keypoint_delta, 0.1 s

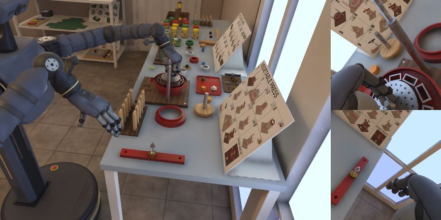R -181 486 575, 0 100 0, 99 0 -13, 96, tips 15 -12 123, 21 106 124, 4 106 125, -13 107 122, -28 104 102. L 51 579 1099, 0 100 0, -80 0 60, 6, tips 15 -32 124, 24 -52 125, 6 -54 125, -10 -42 56, -22 -42 51. Base. Camera 689, 2 59 81, 100 -4 0

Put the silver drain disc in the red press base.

R500500500 L500502499505500497496500505t501492498i499505498m500503499r500500500l500500500 B500500500
